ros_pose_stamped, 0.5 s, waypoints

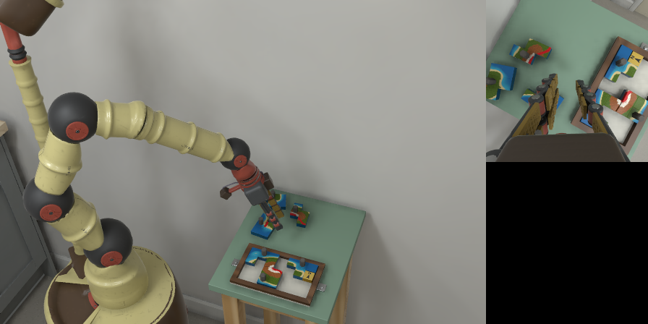R 488 -71 92, 36 -12 -93, -30 -96 1, 30. Camera -56 -1113 1313, 30 70 -65, 90 -44 -5
pose: {position: {x: 0.4882, y: -0.0707, z: 0.0924}, orientation: {x: 0.971, y: -0.146, z: 0.189, w: 0.031}}
gripper: {position: 0.0300}

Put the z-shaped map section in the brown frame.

pose: {position: {x: 0.5820, y: -0.0057, z: 0.0788}, orientation: {x: 0.972, y: -0.124, z: 0.196, w: 0.024}}
